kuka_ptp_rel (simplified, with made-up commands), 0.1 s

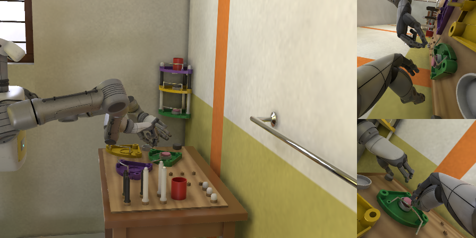R joints 106 12 -112 94 26 -68 127, 672 221 93, 49 12 -87, 84 20 50, 0, tips 18 46 134, 26 57 135, 6 55 134, -11 46 62. L joints 38 64 -26 88 128 -41 -102, 753 334 90, 75 -31 -58, 5 90 -43, 64, tips 12 -11 134, 26 -91 136, 7 -90 136, -11 -43 72. Torso joints 555. Base. Camera 364 -1765 663, 20 95 -22, 98 -20 3

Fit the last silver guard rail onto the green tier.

L: GRIP(63.8)
